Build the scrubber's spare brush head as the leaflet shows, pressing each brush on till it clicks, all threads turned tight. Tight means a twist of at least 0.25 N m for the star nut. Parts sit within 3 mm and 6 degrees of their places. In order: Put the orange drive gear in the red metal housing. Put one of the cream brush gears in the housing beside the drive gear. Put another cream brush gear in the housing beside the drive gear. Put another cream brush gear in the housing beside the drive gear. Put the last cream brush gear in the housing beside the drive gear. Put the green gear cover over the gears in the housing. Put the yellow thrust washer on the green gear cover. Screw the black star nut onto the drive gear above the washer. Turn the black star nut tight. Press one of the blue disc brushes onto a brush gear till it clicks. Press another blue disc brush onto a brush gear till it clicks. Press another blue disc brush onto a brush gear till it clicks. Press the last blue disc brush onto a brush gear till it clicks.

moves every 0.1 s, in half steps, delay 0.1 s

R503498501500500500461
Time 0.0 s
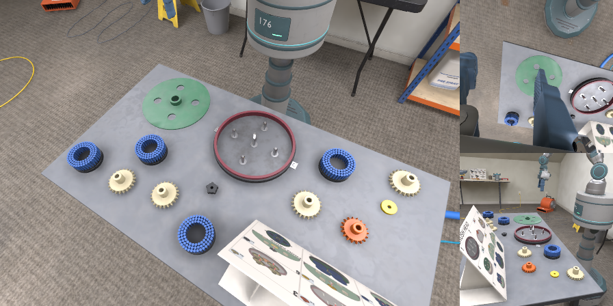C559 R443611449500600500584500446090e498473475

R508500495499498503500
R516502485497496507500
R534506467495492510500
R552514447492488514500
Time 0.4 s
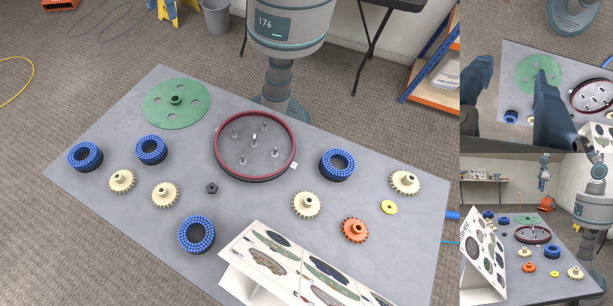C559 R445612447498600499585502448058e499472474

R565518429488484519500
R571520421484482520500
R576520418482480518500
R577522416481480517500
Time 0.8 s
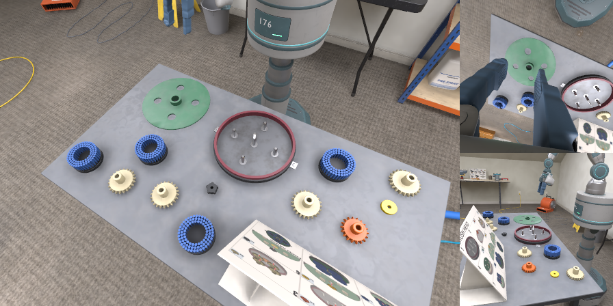C559 R458616432485598489590509458051e506471469

R577522415480480516500
R577522414476478516500
R580522414476480517500
R587522410476480513500
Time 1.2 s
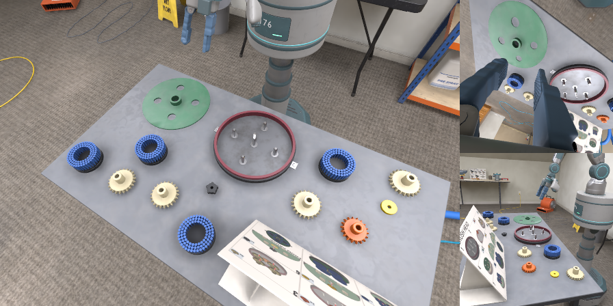C559 R475622412475592470594516471051e513473457

R583522412477478510500
R581520413475478509500
R579520415474474507500
R580520416474468504500
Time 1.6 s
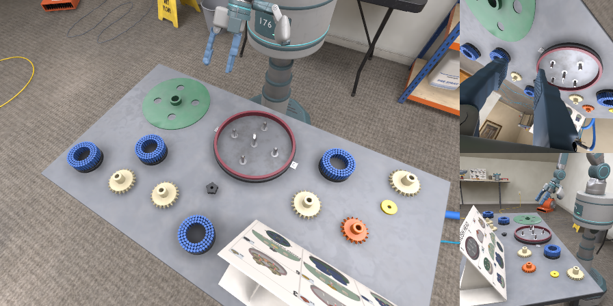C559 R490626396474585455596520481051e517477446

R580520415474466502500
R582522417476466501500
R584522418482466496500
R583522419492466493500
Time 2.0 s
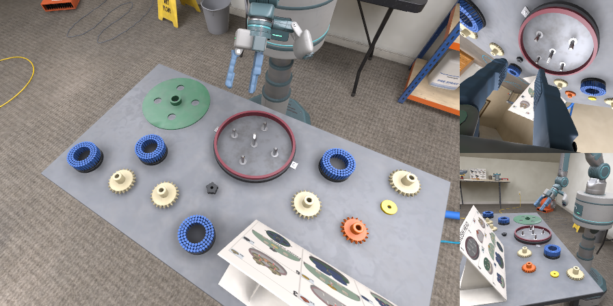C559 R509631376487575435598520504051e522488430

R580522421496468494500
R581522421498468495500
R580522421499470493500
R578522422501470494500
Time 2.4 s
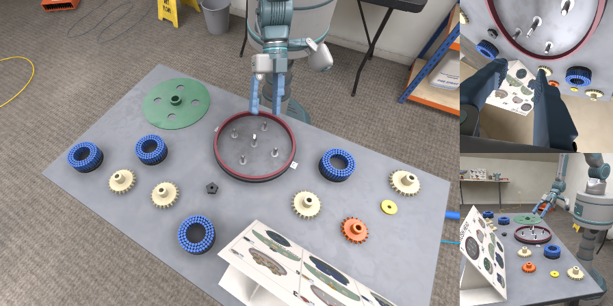C559 R526637359505574433596516525051e528495421

R577522422501472494500
R578522421502474494500
R579522423500478493500
R577522422500486493500
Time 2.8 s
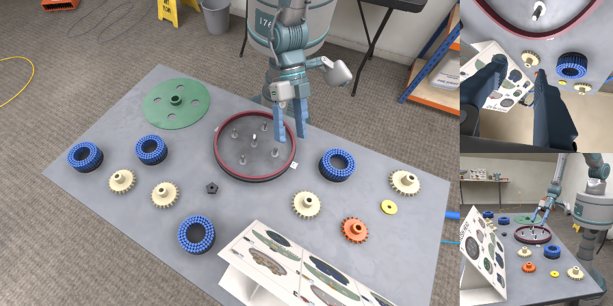C559 R543642342521575437590511542051e534503414

R575522422501492496500
R574522420501494496500
R570522418502494494500
R564524416502496494500
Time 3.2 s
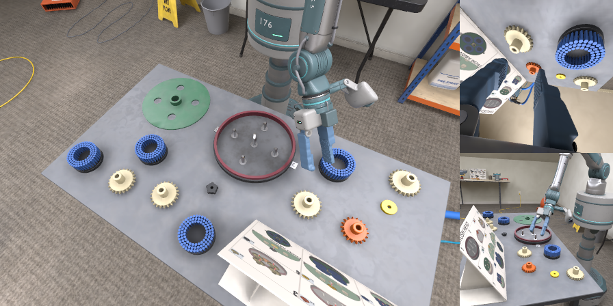C559 R557647327527575439588507547051e541511409

R560526412501498496500
R557530410501500496500
R552528412501500496500
R544526417500500496500
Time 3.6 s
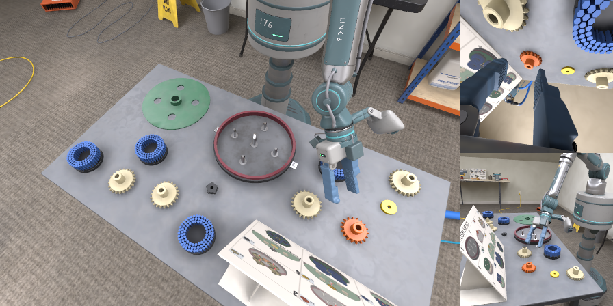C559 R571654309530575441587503549051e549524403

R532520433
R521512454499502497500
R510502476
hold
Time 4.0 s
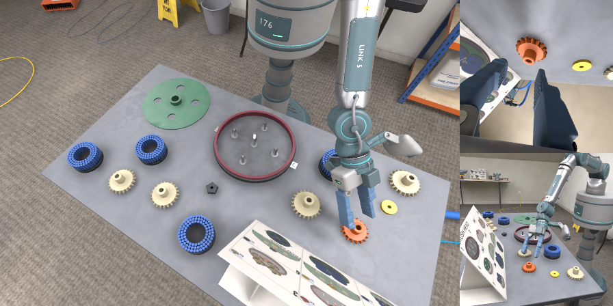C559 R578658296532575442587500549051e553539399

hold
hold
hold
hold
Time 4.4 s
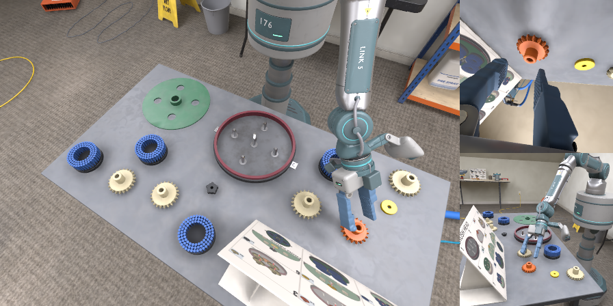C559 R577658296532575442588500548051e553540399

R497494505
hold
hold
hold
R503506499
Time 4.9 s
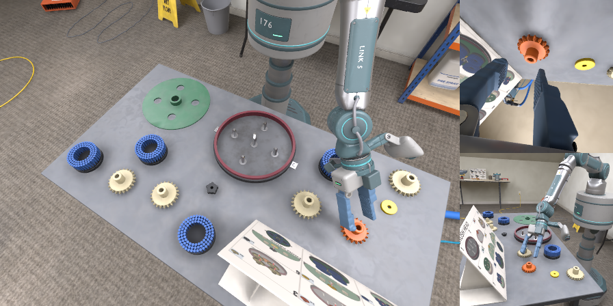C559 R577658296532575442588500548051e553539399

R506516494
R509530489
R508536486498500499500
R506536490
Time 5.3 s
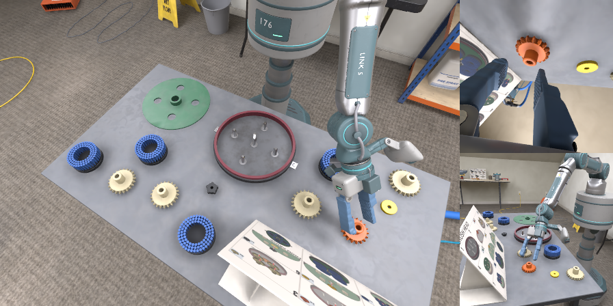C559 R578663293532575442588500548051e554547397

R503524495
R502510501
hold
hold
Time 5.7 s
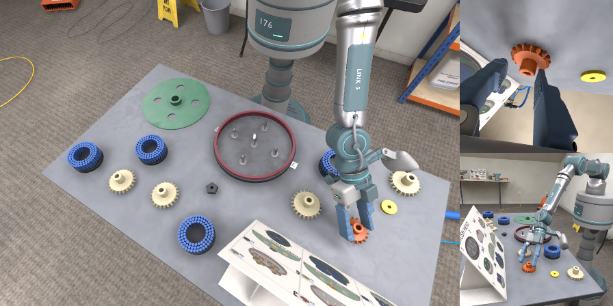C559 R579668292532574441588500548051e554552397

R498496503500500500460
R498496503500500500460
R500496504500500500460
R499496506500500500468
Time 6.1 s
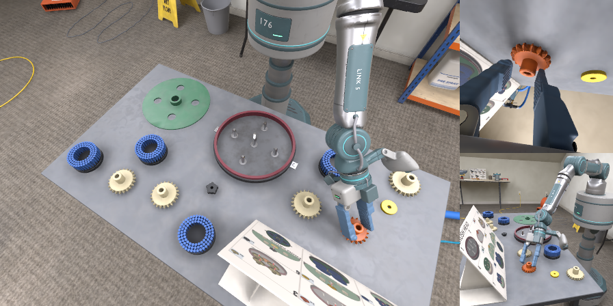C559 R579668291532574442588500548032e554552397

hold
hold
R500496504
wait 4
R501496507
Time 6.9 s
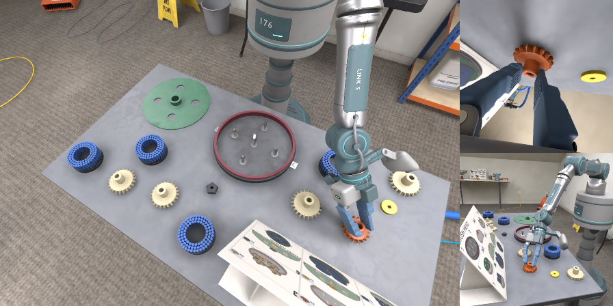C559 R579668292532575442588500548026e554552397

hold
hold
hold
R500482504
R499466506
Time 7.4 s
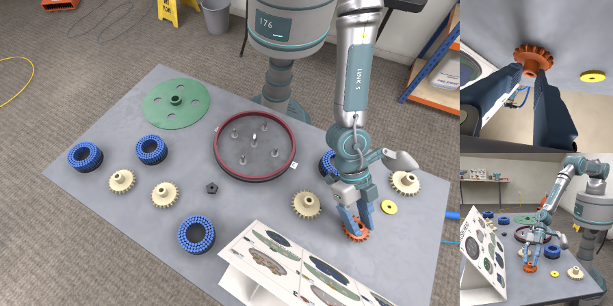C559 R579668292532575442588500548026e554551397

R492444518
R482434536500502500500
R468434560500504500500
R456446583500504500500
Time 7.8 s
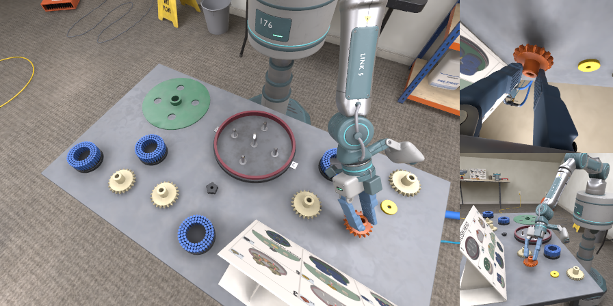C559 R578659294532574441588500548026e553540398

R448458595500504500500
R444468595502506501500
R437476593502508501500
R431480591503510499500
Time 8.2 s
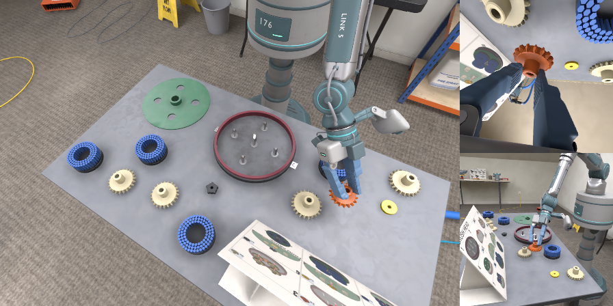C559 R566648314529574439590501543026e546518405

R426484586501512498500
R424488584500514500500
R420492581500522500500
R417492579500530500500
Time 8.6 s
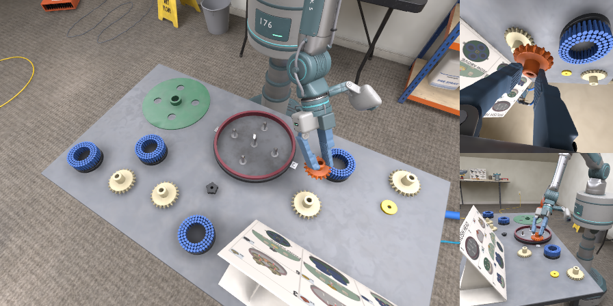C559 R552646329524574437593500536026e540511409

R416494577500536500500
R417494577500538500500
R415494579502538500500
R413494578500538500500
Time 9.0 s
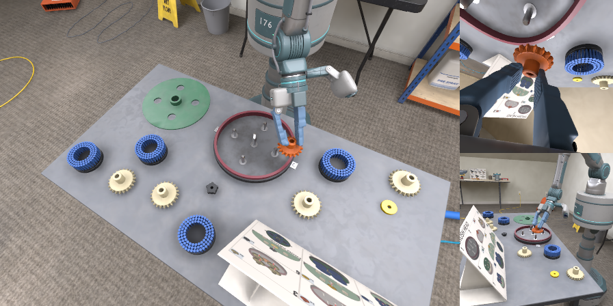C559 R533645347507574433600500509026e532503414

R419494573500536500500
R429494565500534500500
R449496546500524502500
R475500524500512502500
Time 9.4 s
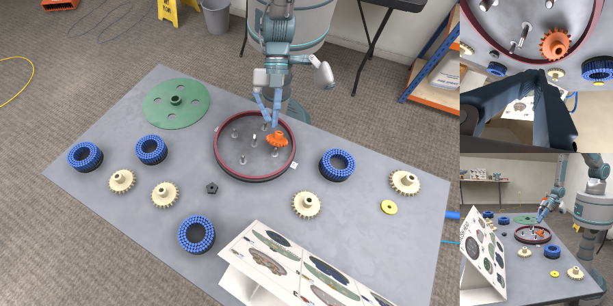C559 R518643360492574433599499487000e527501417

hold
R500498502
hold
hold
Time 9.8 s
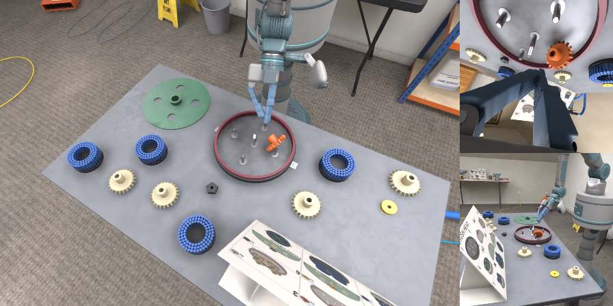C559 R515644363488574434598500482000e526501417

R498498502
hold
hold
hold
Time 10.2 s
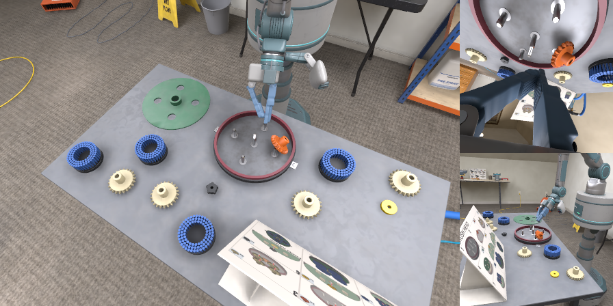C559 R515644363488574434598500482000e526501417

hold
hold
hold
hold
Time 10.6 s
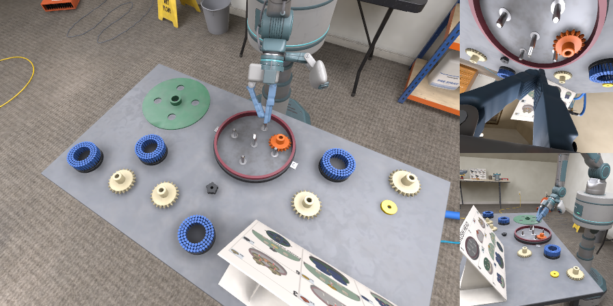C559 R515644363488574434598500482000e526501417

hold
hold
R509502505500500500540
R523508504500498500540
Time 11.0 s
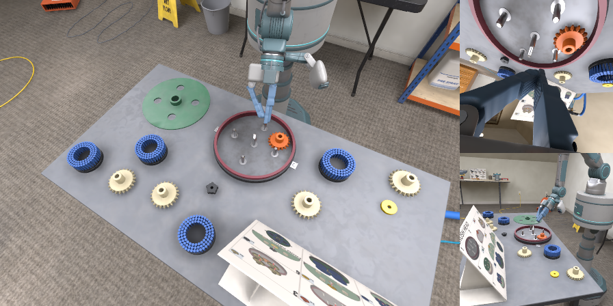C559 R515644363488574434598500482000e527501417

R543518505502496500540
R562526506504494499540
R570532505504494499519
R568532506502494498500
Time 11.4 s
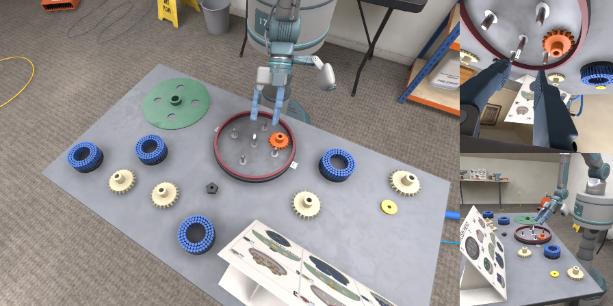C559 R525649364490576435599501485051e535506413

R551522505502494498500
R531512506
R512502502500498500500
R504500503
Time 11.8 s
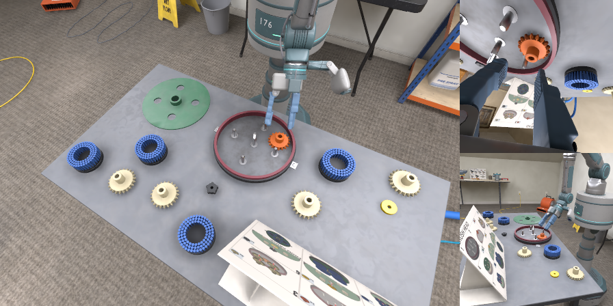C559 R535653364492577436599500488051e540509410

hold
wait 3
R500496500
R500498498
hold
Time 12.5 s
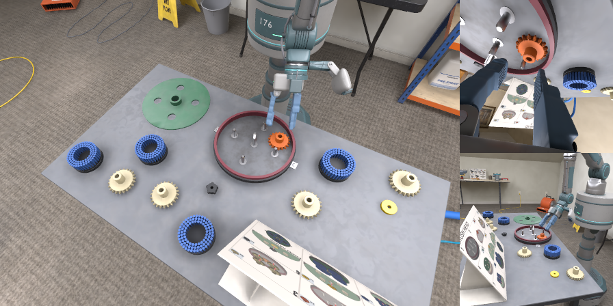C559 R535653364492576436599500488051e541509410

hold
hold
R496506498
R493516491
R490532485
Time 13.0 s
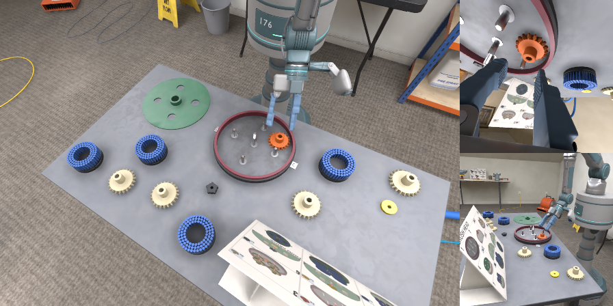C559 R535654364492576436599500488051e540510410

R492542483
R495540489
R497528494
R498512498
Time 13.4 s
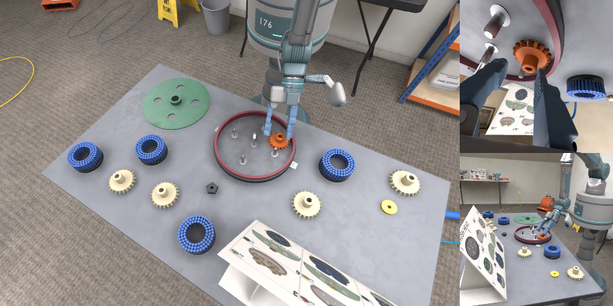C559 R533663360492576436599500488051e539519405

hold
R500496502
R500496502500500500460
R500496502500500500460
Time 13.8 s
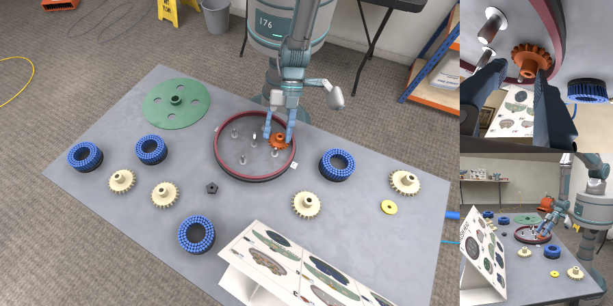C559 R533664359492576436599500488051e539520405

R500496502500500500460
R500498504500500500470
hold
R498496502
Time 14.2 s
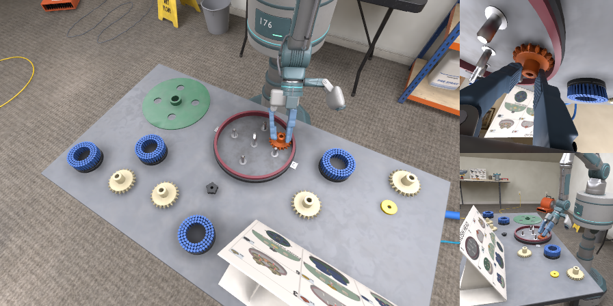C559 R533664360492577436599500488026e539520405

hold
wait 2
R500486502
R498470502
R491446505500502500500
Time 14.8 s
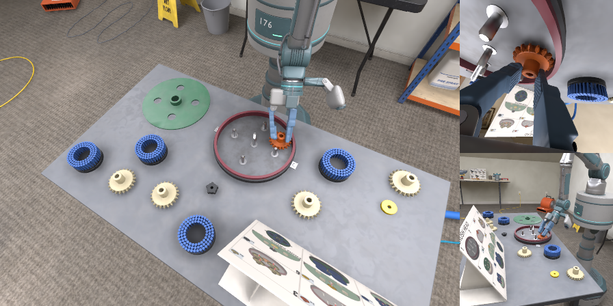C559 R533663359492577436599500488026e539519405

R481428508500504500500
R459418509500510500500
R439422512500514500500
R427444515500516500500
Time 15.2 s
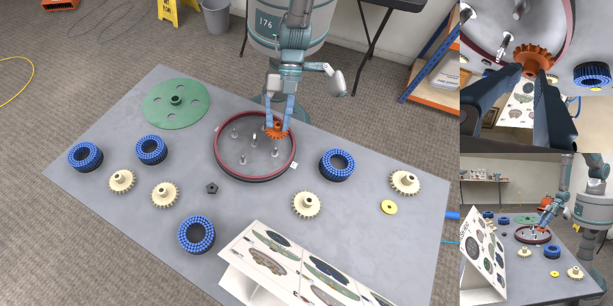C559 R527648361489577437599500484026e537506412

R428468515500516500500
R445490512500514500500
R465500507
R483504505501504502500
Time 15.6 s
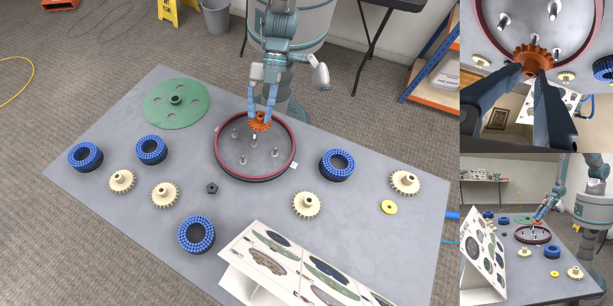C559 R514643363483577438596500473026e528500418

hold
hold
hold
R501496502
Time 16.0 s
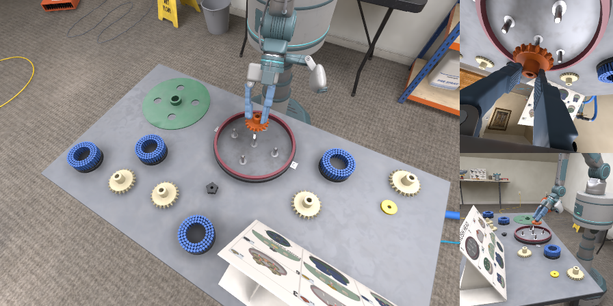C559 R513644363482577439596500473026e528500418

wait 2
R498498492498500501500
R495502481
R491508474
R491516474498500501500
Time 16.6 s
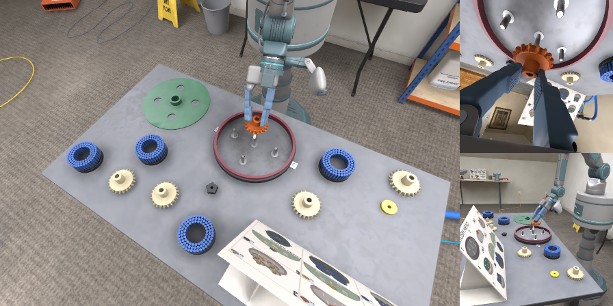C559 R512645359482576438596500473026e528502417

R494528485
R499538496
R501546502
R501548502
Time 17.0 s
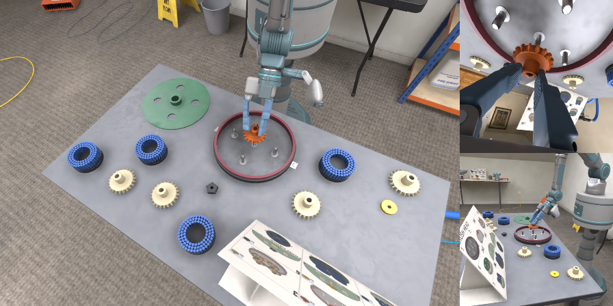C559 R511653357482576438596500473026e527510412

R499546502
R499542502
R499534504
R501522504
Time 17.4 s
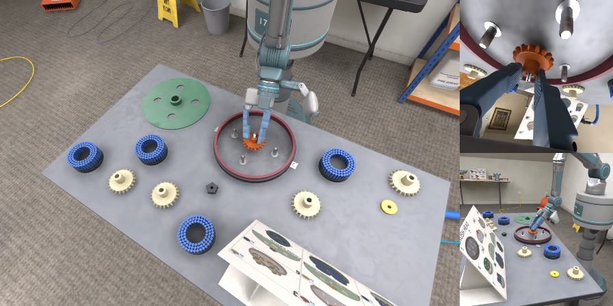C559 R511662357482576438596500473026e526517408

R501510504
hold
hold
R499498502500500500510
hold
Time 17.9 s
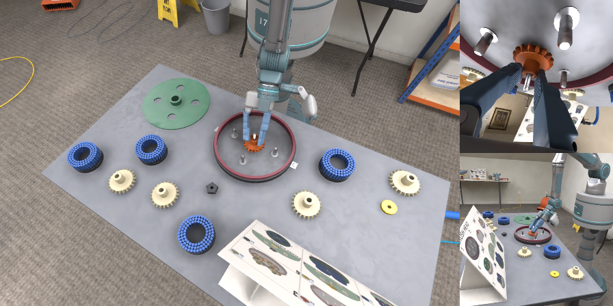C559 R511664357482576437596500473026e525520407

hold
hold
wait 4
R502486501
R506474500
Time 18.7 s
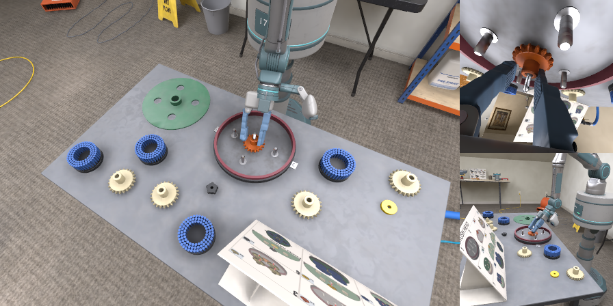C559 R511664357482576437596500473037e526519407

R510456499500498500500
R513448496500496500515
R534448480500492500500
R560458468500486500500
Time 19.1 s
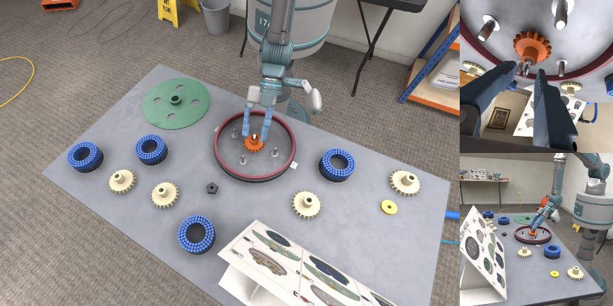C559 R513657356483576437597501474037e528513410

R580470456500480500500
R590478453500478498500
R598486457498478498500
R602490464498478500500
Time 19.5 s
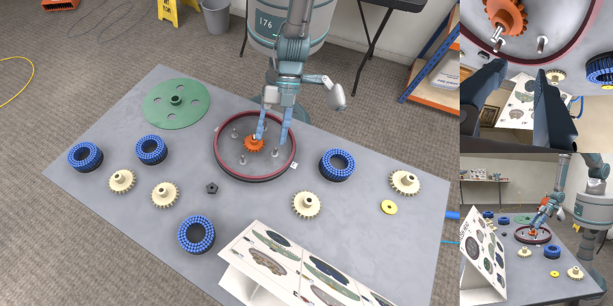C559 R531650346492576436599500488052e540508410

R604496472498478500500
R605498477500476498500
R606502479500476498500
R607502481498478500500
